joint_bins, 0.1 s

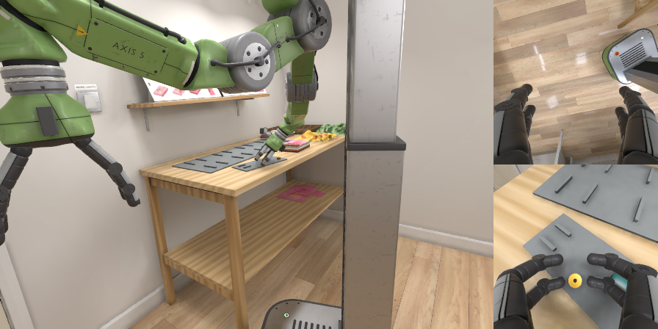R joints 76 -47 67 52 70 -88 16, 304 -407 19, 66 11 -74, 17 -99 1, 31, tips 18 -24 131, 18 23 131, -18 23 130, -18 -24 130. L joints 56 -28 81 57 125 142 124, 290 511 193, 0 0 -100, -56 -83 0, 126, tips 18 74 147, 18 -74 147, -18 -74 147, -18 74 147. Torso joints 811. Base. Camera -43 743 324, 32 -91 -25, -95 -31 -7

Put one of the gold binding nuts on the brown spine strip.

128 128 128 128 128 128 128 44 128 130 128 128 126 128 128 126 128 128 130 128 128 128 128 128 128 128 128 255 128 128 128 128 128 128 128 128 128 128 128 128 128 128 128 128
